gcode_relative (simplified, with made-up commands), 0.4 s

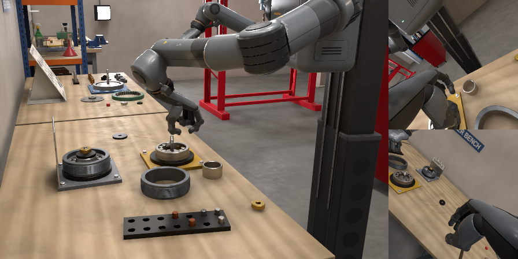R 356 -467 266, 0 -1 -100, 95 33 0, 17, tips 17 30 124, 25 63 125, 6 63 125, -13 40 67. L 437 83 137, 1 -3 -100, 90 44 0, 10, tips 17 -28 108, 26 -64 109, 6 -44 75, -13 -41 67. Camera 574 1158 492, -15 -94 -30, -99 15 0

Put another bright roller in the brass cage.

T2 G91 G1 X-16.2 Y89.7 Z-0.9 A0.2 B0.0 C0.0 S9.7
